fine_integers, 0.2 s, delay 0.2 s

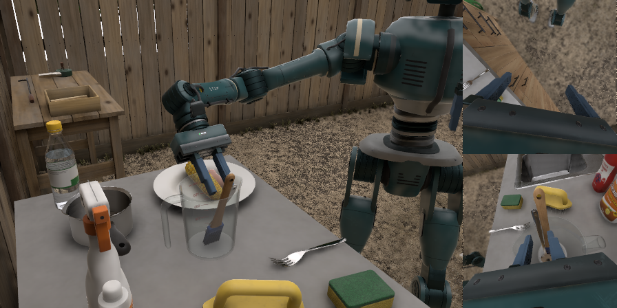R 590 -449 145, 48 58 -66, 77 -64 0, 30. L 382 45 250, 0 0 -100, 0 100 0, 110. Camera 1201 -253 502, -88 -25 -41, -28 96 1
59008,-44921,14503,-23370,-10949,-10592,3008,38198,4522,25007,6,-31414,4,11000

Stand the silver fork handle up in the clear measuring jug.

58710,-45124,15106,-23368,-11110,-10535,3008,38199,4518,25008,5,-31414,2,11000
